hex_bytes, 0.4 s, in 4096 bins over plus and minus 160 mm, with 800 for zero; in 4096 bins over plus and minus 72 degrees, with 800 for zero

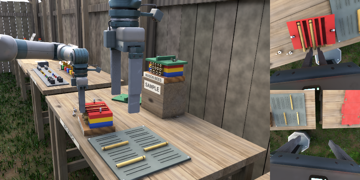R -24 174 536, 0 100 0, 35 0 -94, 128. L -251 408 1066, 0 100 0, 35 0 -94, 21. Base. Camera 495, 1 28 96, 100 -2 0

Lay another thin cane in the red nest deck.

80080080080080080000082082363080880A7C8D67800800800
